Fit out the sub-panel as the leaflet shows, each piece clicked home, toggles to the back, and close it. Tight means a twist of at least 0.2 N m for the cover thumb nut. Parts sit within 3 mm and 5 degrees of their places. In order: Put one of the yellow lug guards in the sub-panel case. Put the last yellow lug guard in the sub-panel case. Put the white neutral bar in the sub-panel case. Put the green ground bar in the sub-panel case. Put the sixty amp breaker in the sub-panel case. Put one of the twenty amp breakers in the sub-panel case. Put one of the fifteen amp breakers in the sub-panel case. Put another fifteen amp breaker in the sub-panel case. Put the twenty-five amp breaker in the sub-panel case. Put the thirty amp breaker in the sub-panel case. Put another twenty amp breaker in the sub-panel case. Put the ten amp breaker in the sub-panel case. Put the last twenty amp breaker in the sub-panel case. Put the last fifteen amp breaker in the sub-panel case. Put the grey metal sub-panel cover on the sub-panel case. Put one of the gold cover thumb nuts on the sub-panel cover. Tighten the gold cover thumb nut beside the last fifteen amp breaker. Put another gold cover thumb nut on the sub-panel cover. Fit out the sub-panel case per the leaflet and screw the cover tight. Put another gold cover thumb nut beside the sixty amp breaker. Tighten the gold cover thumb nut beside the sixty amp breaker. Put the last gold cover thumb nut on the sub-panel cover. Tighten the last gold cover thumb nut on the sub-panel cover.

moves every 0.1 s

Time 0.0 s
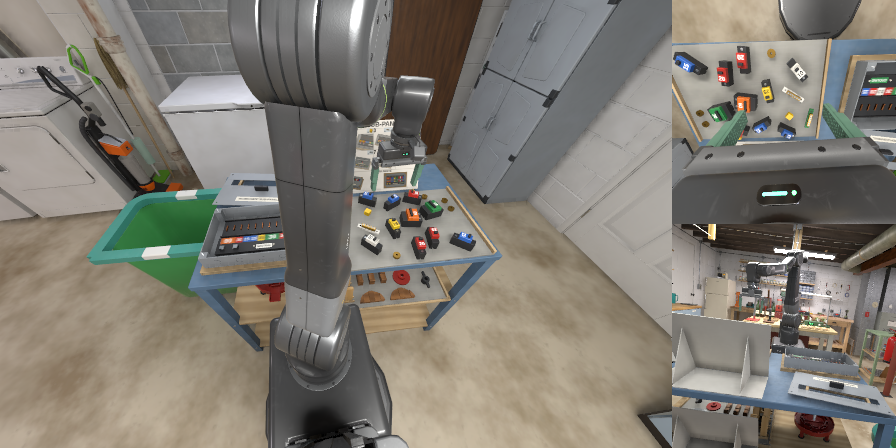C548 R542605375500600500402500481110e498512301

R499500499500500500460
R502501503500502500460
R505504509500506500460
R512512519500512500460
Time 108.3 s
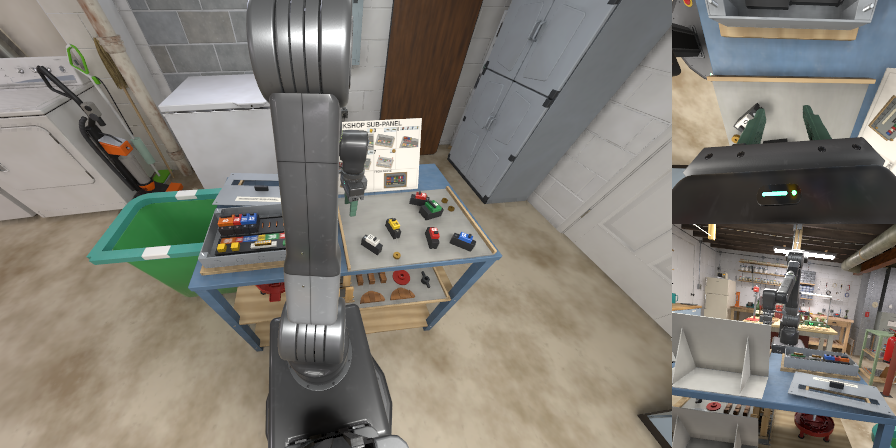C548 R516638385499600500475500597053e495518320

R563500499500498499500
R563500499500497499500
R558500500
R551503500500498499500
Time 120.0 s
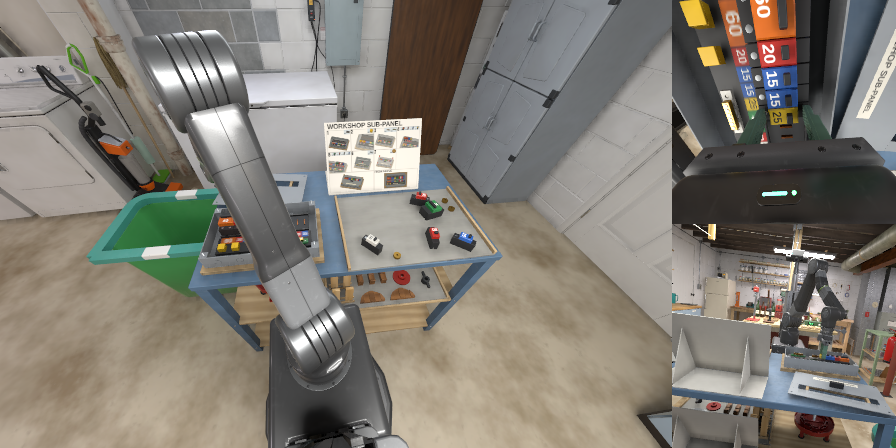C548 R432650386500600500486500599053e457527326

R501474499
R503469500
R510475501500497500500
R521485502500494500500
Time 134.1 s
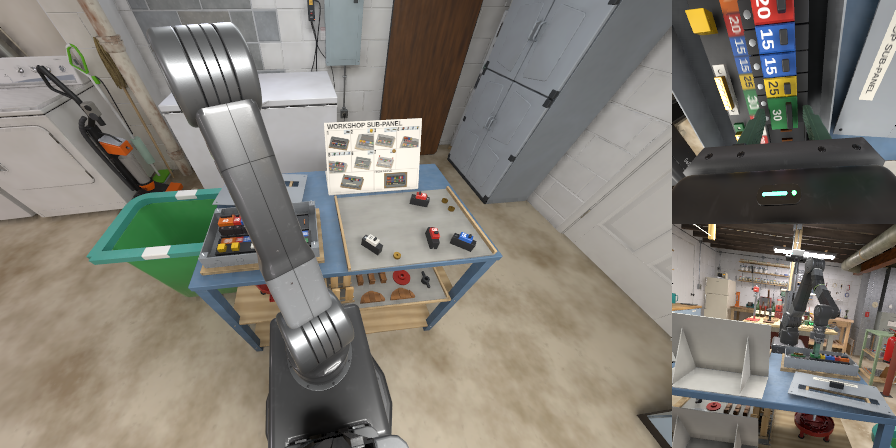C548 R441649387500600500487500599054e463524325

R503469500
R511475501500498500500
R521485504500496500500
R535494508500494500500
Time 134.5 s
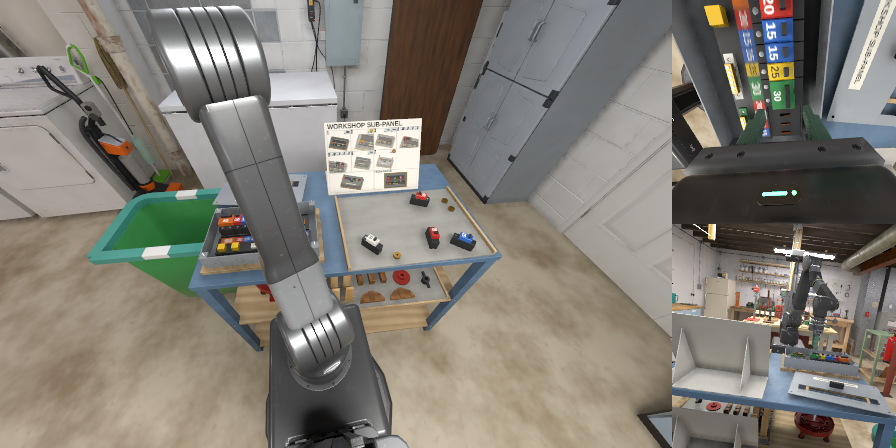C548 R446639389500600500484500599054e468521321

R547498511500492500500
R556500513500491500500
R560499514500490499500
R562499514500489499500
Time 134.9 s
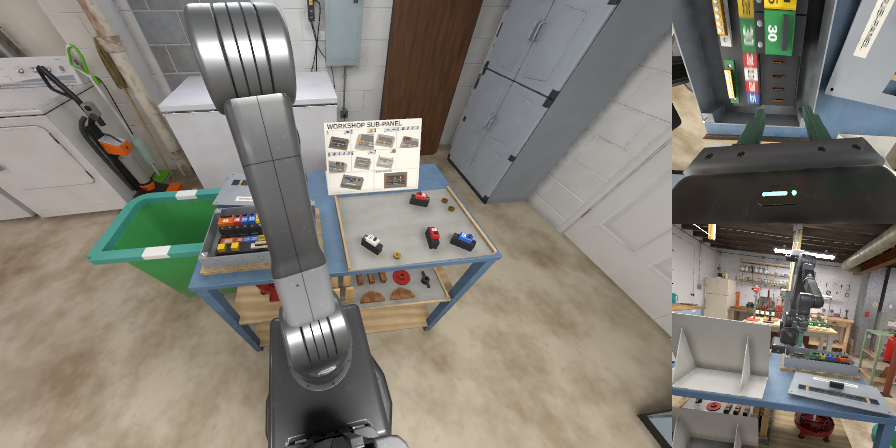C548 R469638395500600500470500596054e477520324

R562500514500489499500
R562500514500489500500
R562500514500489500500
R562499515500490499500
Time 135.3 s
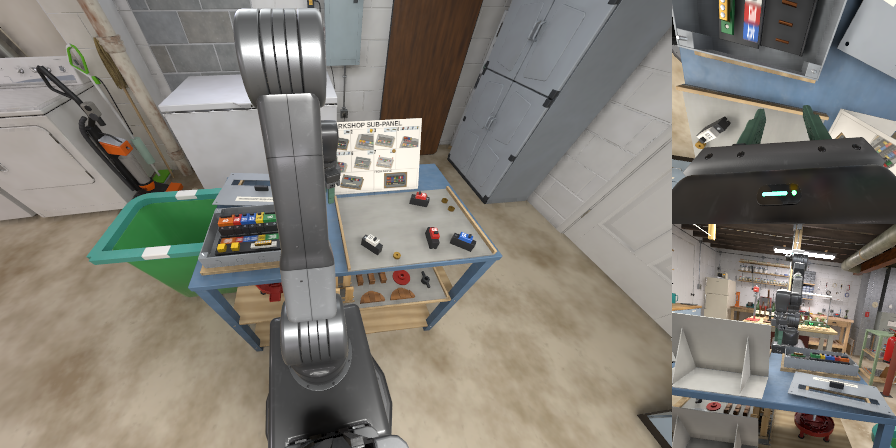C548 R496638401499600500455500589054e487522329

R562500514500490499500
R562500514500489499500
R561500514500489499500
R561499514501489499500
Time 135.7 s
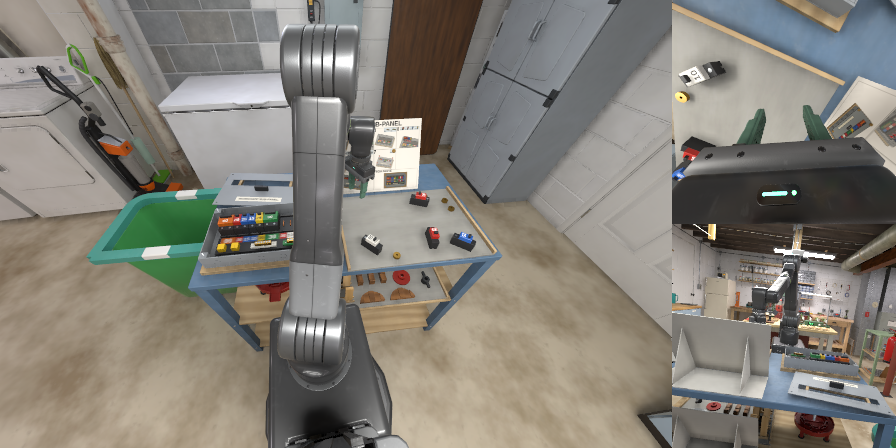C548 R523638408500600499441500581054e498526337

R561499514501489499500
R561499514500490499500
R561500514500490500500
R561500514500489500500
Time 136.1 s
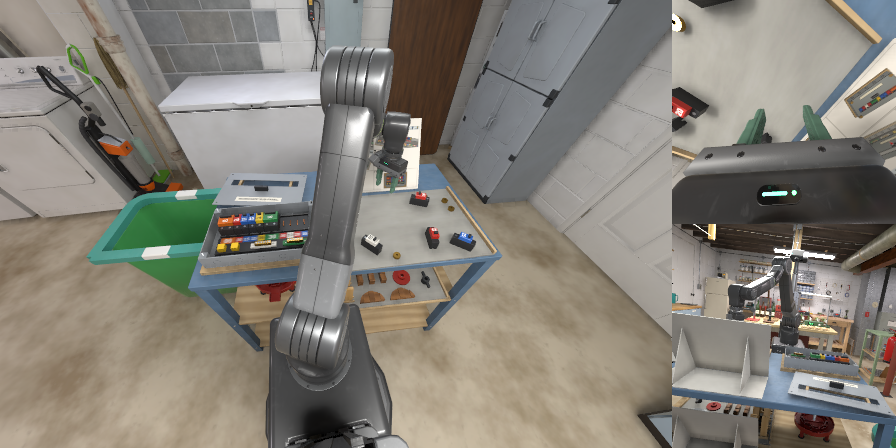C548 R550638415499600500428500570054e511534345

R561499514500489499500
R560499514500490499500
R557500513501490499500
R548503511501492499500
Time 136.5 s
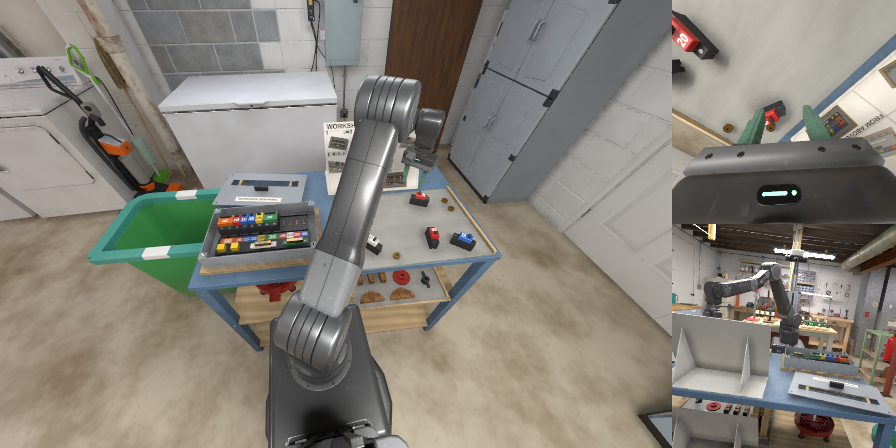C548 R577638422500600500418500557054e525545353

R537508508500494500500
R522517505500496500500
R510524502
R503521500501499499500
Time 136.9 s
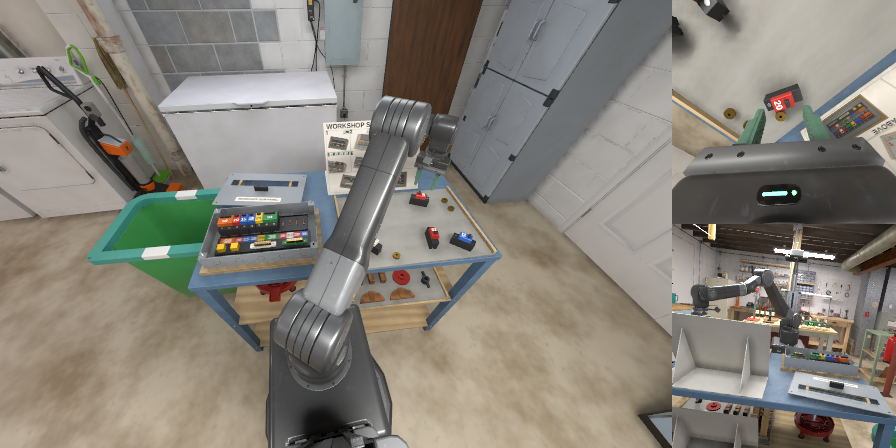C548 R588646425499600500415500552054e533555358

R500513499
R499505499
hold
hold
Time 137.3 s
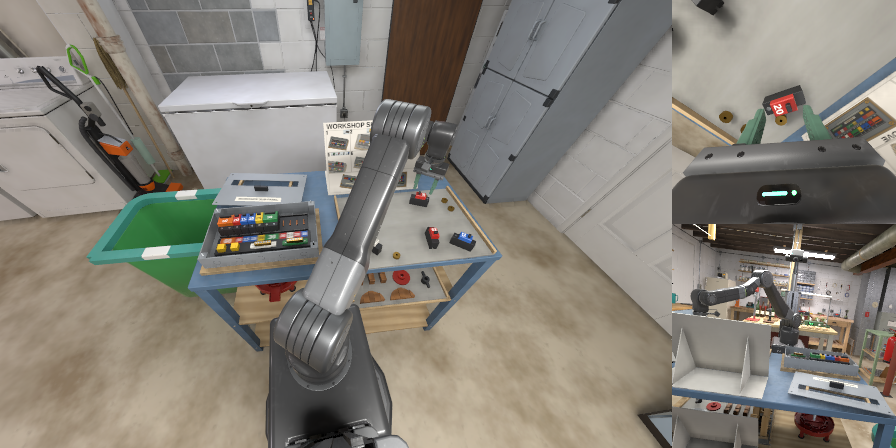C548 R588650425500600500414500551054e533556358

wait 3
R498498499
hold
R498499498
hold
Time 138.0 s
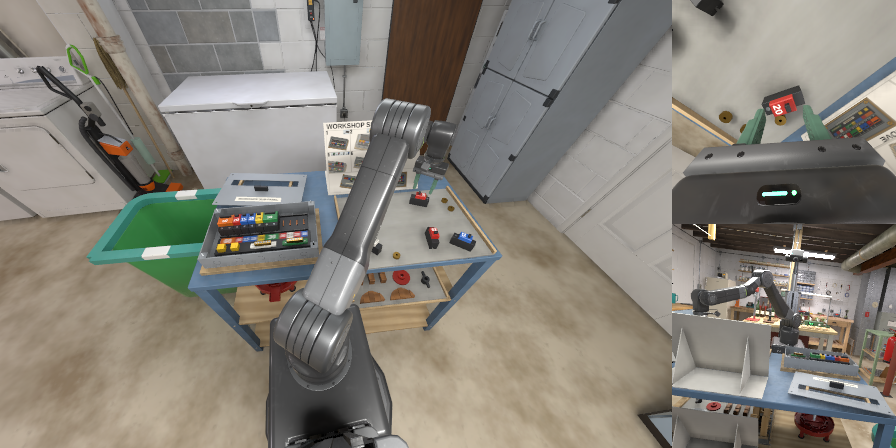C548 R588650425500600500414500551054e533556358

hold
R500499500500494500500
R501499500500488500500
R501501500500485500500
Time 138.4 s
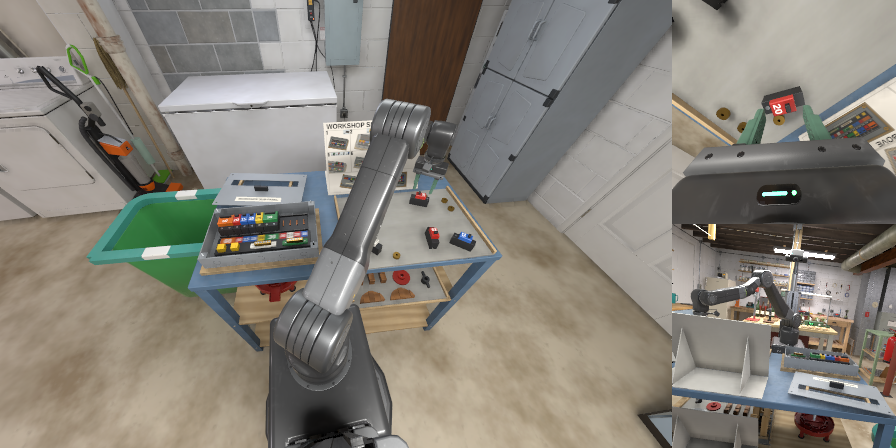C548 R588650425500600500410500543054e533556358

R501504500500484500500
R500513500500489500500
R499520499
R499518499
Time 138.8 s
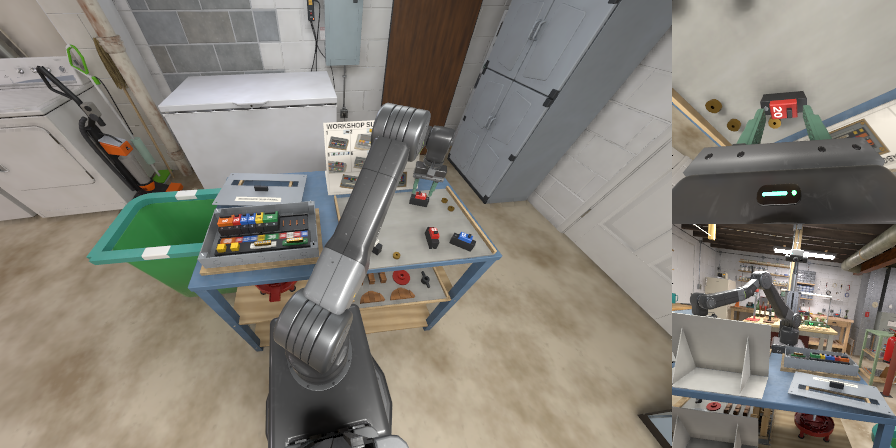C548 R589655425500600500404500529054e534559360

R499509499
R499503498
hold
hold
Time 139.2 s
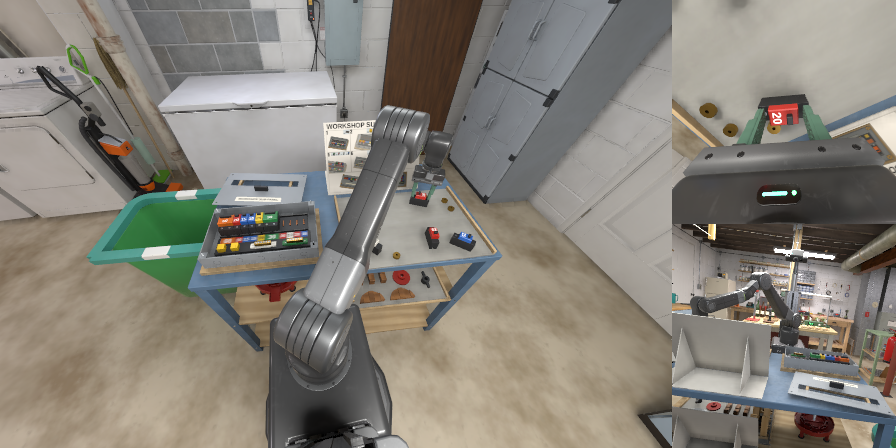C548 R589658425500600500404500529054e535560361

R500499499500500500460
R499499499500500500460
R499499499500500500460
hold
R500499499500500500460
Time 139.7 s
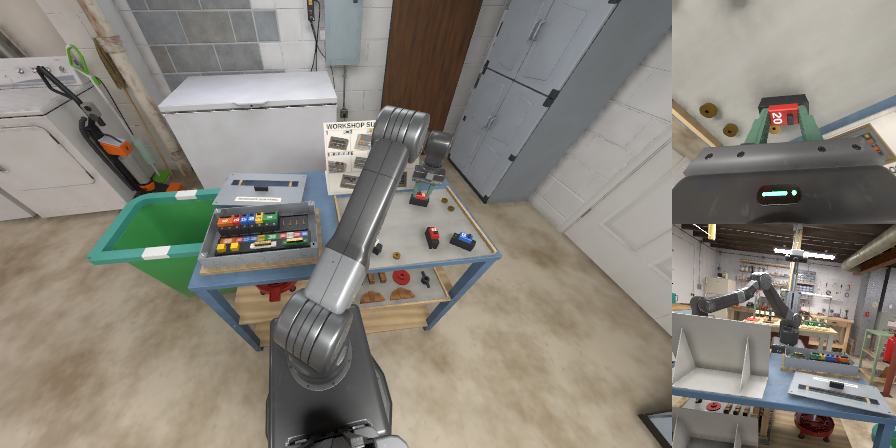C548 R589658425500600500404500529039e535560361

hold
R499499499
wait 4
R499492499
R499484499
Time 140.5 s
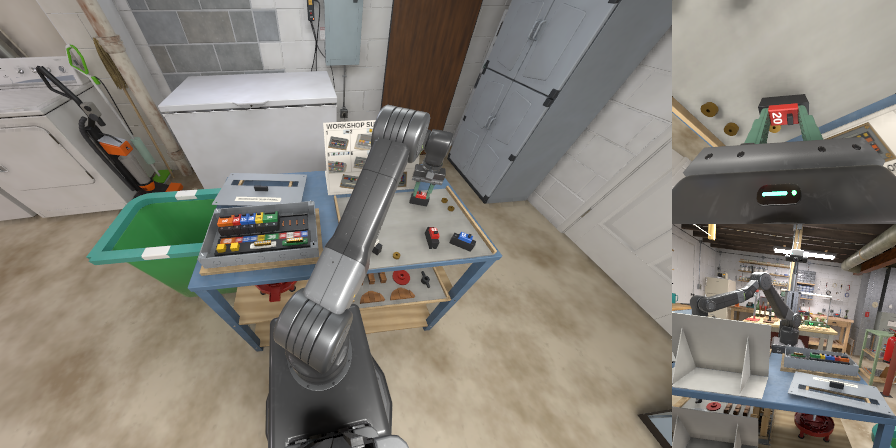C548 R589656425500600500404500529039e534560360

R499471499
R500460499
R500454499
R499455499
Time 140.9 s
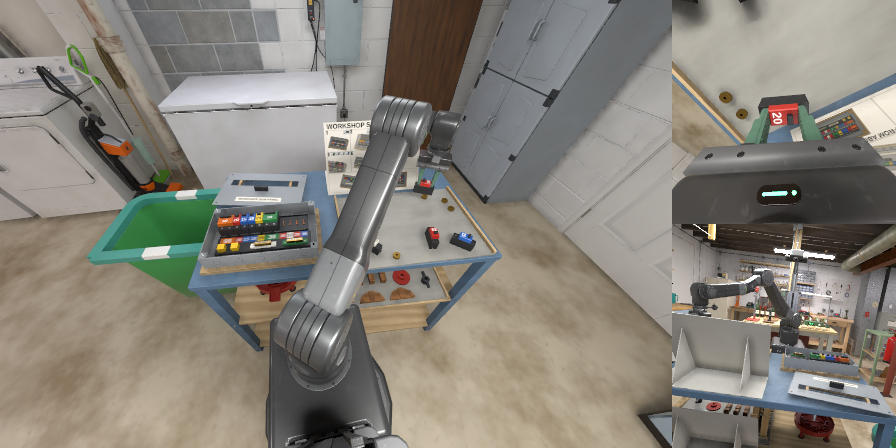C548 R589639425500600500404500529039e533554357

R497460498
R493468497500501500500
R482481495500504500500
R469492492500507500500
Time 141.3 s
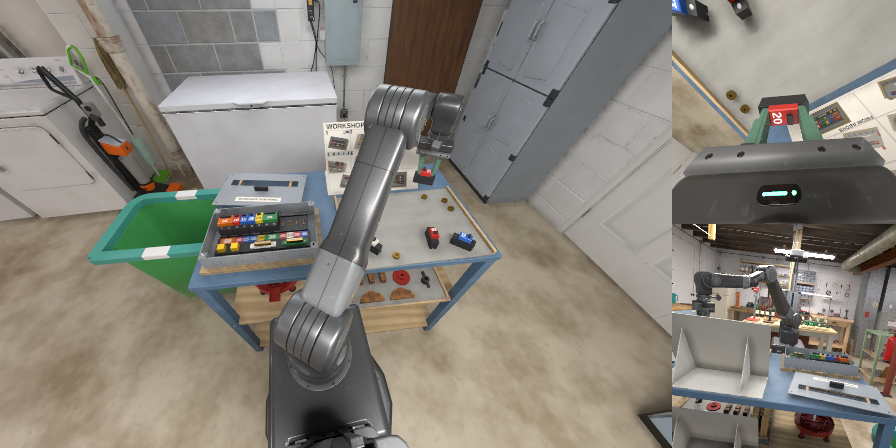C548 R583629424500600500406500533039e529548353

R455497488500510499500
R445497485500513500500
R440498483500514500500
R439499483500515500500
